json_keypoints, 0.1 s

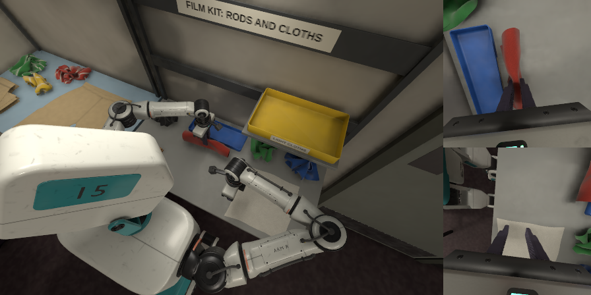R 329 -186 112, 0 0 -100, 100 -1 0, 46. L 529 50 85, 1 0 -100, -100 1 -1, 17. Base. Camera 77 -259 973, 44 22 -87, 43 -90 -1
{"right": {"points": [329.2, -186.0, 232.2, 295.7, -185.8, 112.3, 361.9, -186.5, 112.1]}, "left": {"points": [528.1, 49.8, 205.3, 510.9, 50.3, 85.1, 547.9, 49.8, 85.5]}, "base": [0.0, 0.0, 0.000]}

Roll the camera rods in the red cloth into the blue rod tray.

{"right": {"points": [329.1, -186.1, 232.2, 295.5, -185.9, 112.3, 361.8, -186.6, 112.1]}, "left": {"points": [540.3, 49.6, 215.9, 529.3, 50.1, 95.6, 558.2, 49.7, 96.4]}, "base": [-0.1, 0.0, 0.000]}
